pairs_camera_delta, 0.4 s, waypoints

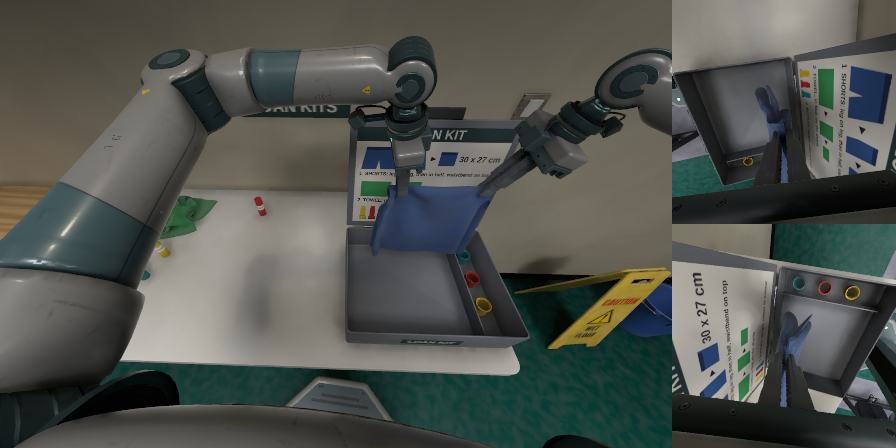R 357 -83 536, -29 49 82, -2 85 -52, 7. L 157 -83 538, 20 51 83, 2 -85 52, 8. Base. Head 7 49. Camera 710, 0 -66 -75

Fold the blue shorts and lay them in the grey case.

R: position x=+0 y=+18 z=+41 rotation rx=+3.0 ry=+0.5 rz=-0.5 grip=-1 | L: position x=-1 y=+17 z=+41 rotation rx=-1.8 ry=+1.2 rz=+1.1 grip=-4 | base forward=+0 left=+0 turn_left=+0.0 | head pan=+0.0 tilt=-0.1
